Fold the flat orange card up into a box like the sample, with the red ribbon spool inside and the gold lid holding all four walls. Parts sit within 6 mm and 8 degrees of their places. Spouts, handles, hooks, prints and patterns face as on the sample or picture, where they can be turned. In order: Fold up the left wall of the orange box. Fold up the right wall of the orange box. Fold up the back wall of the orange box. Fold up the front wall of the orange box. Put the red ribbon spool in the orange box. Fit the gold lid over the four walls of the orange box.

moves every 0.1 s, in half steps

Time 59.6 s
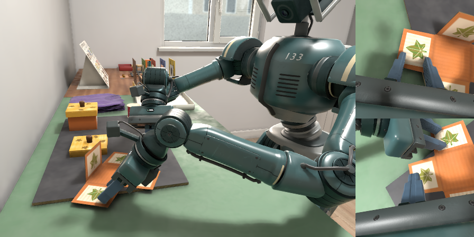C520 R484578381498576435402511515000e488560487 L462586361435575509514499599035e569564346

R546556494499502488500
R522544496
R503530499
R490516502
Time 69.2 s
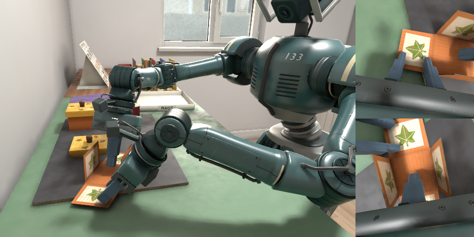C520 R458584384487591461401492514000e485543475 L462586360435575509513499599035e569564346

R500524513459498492500
R501516516463498493500
R501508512478500495500
R501504503490500497500
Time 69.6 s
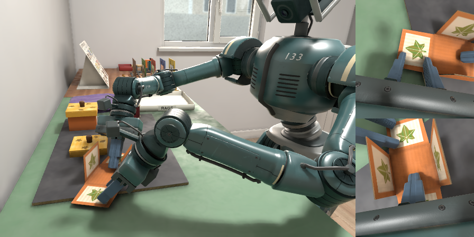C520 R458586387491581442401499514000e484552489 L462586360435575509513500599035e569564346

hold
hold
R498488499
R498468499
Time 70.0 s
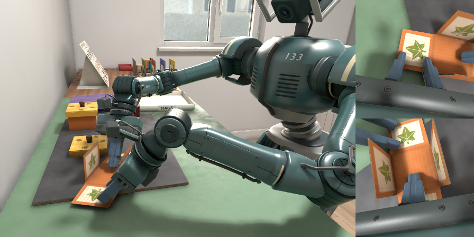C520 R458584387491581442401499514000e484552490 L462586360435575509513499599035e569564346

R499440502
R502422510502500501500
R503424524509500500500
R504444540519500498500
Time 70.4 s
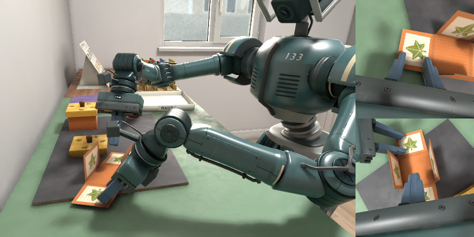C520 R459570390491583445401498514000e483545490 L462586360435575509513500599035e569564346

R506476555527500496500
R507500562530500495500
R506510550525500495500
R503508533517500497500
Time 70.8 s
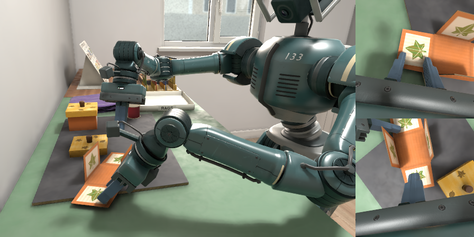C520 R461568401494592461401499514000e481539492 L462586360435575509513500599035e569564346

hold
R500504504503500499500
hold
hold
R498508504505500503500
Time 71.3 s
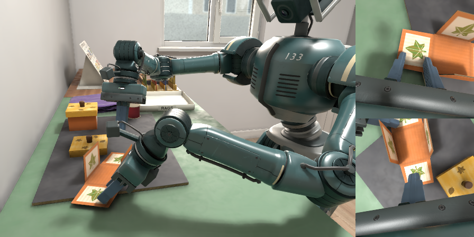C520 R461569403494593463401499514000e481539493 L462586360435575509513499599035e569564346

R498518508512502506500
R500530513522502509500
R500538518529502513500
R500542522533504515500
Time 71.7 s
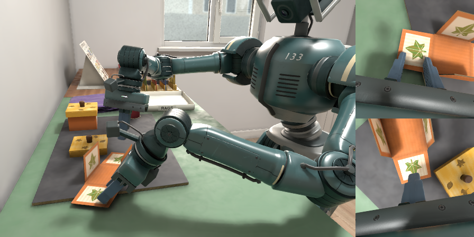C520 R461575406486597480402489514000e482538490 L462586360435575509513499599035e569564346

R501544525535504516500
R502542523535504516500
R501540521532504516500
R500530518525504513500
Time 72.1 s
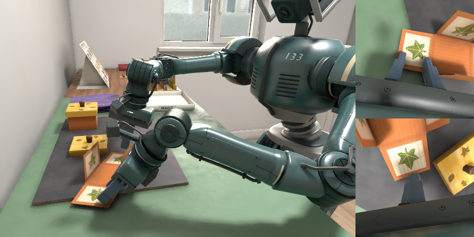C520 R461583411474597503404474513000e482537484 L462586360435575509513499599035e569564346

R500520513516502508500
R500510504509500505500
hold
hold
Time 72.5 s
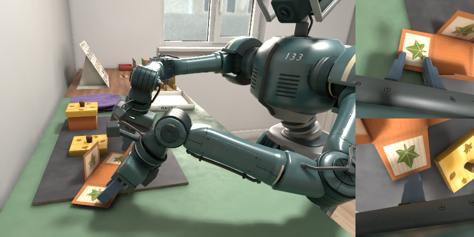C520 R461585412472595509405471512000e483537482 L462586360435575509513499599035e569564346

hold
R500508500
R500514500
R498516499
R498514499
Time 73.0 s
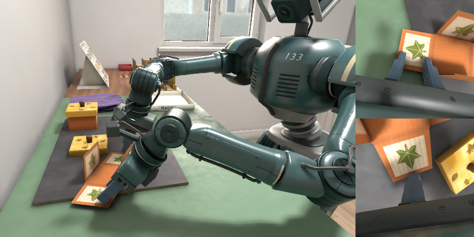C520 R461587412472595509405471512000e483538482 L462586360435575509513499599035e569564346

R498510499
hold
R498510499501500498500
hold
hold
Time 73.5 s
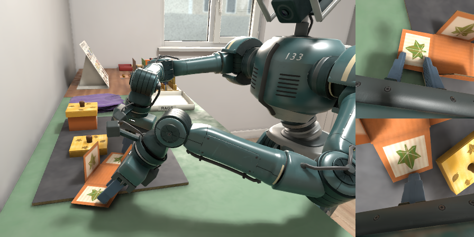C520 R461587412472596509405471512000e483538482 L462586360435575509513500599035e569564346

R499502506
R500496513
R499500515
R500504509500498500500
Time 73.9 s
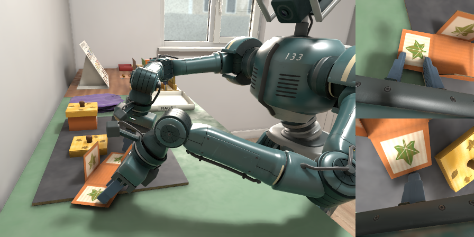C520 R461587414472596509405471512000e482538484 L462586360435575509513500599035e569564346

R499508497
R498504490
R497500487
hold
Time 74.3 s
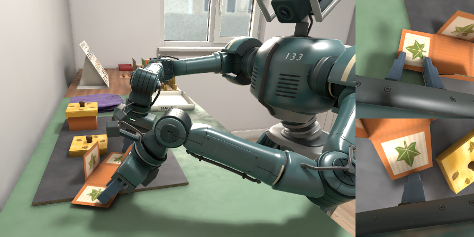C520 R461587413472596509405471511000e483538483 L462586360435575509513500599035e569564346

R498498495498500499500
R500496496
R498486495
R498478495
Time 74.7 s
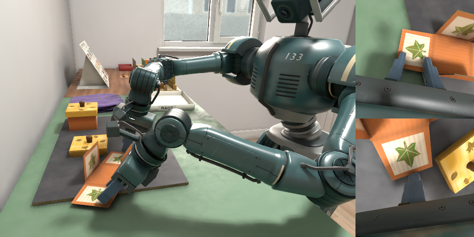C520 R461586413472596509405471511000e483538483 L462586360435575509513500599035e569564346

R498482495
hold
hold
hold
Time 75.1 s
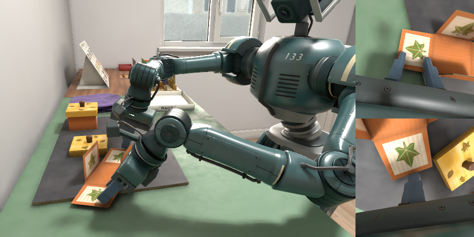C520 R461584413472596509405472511000e483536482 L462586360435575509513500599035e569564346

R499480488
R498462479
R496452464501500498500
R493456452502500496500
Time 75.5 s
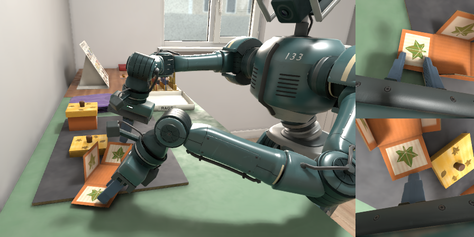C520 R461576409473596510405472511000e483533478 L462586360435575509513500599035e569564346

R492466437501500494500
R493480431496500491500
R492492433482498491500
R491506435468494493500
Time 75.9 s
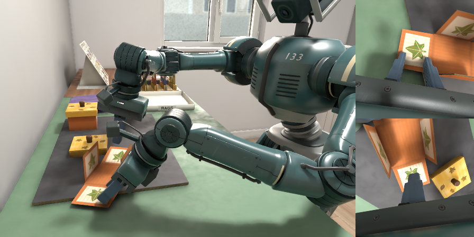C520 R459572395479598502403479512000e488529465 L462586360435575509513499599035e569564346

R490522441463492493500
R491532448462492492500
R494542459460494491500
R497546471459496492500
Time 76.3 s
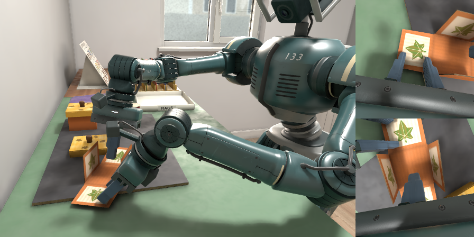C520 R458579385485596474401488511000e487536469 L462586360435575509513499599035e569564346

R497542489459496492500
R499536506459496492500
R499524515460498491500
R502516514463500493500
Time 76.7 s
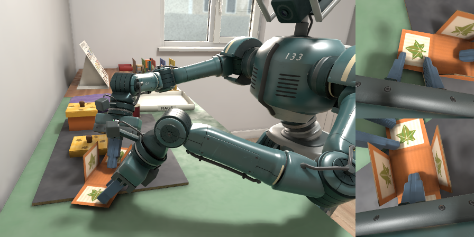C520 R458585386491585448401497512000e484548484 L462586360435575509513500599035e569564346

R500508509476500494500
hold
hold
hold
R500502500
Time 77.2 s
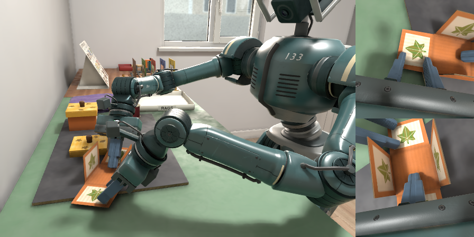C520 R458586387492581442401499512000e484552490 L462586360435575509513500599035e569564346

hold
R498494499
R498480499
R500456500
R500428504
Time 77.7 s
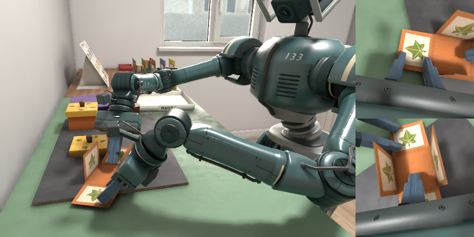C520 R458581387492581442401499512000e484550489 L462586360435575509513500599035e569564346

R501420516504500500500
R503432533514500498500
R504460549521500498500
R506490559529500497500
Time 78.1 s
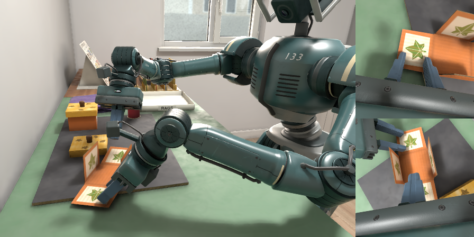C520 R459567393493585449401499512000e482541491 L462586360435575509513500599035e569564346

R505508556529500497500
R504510540521500498500
R501506525513500497500
hold
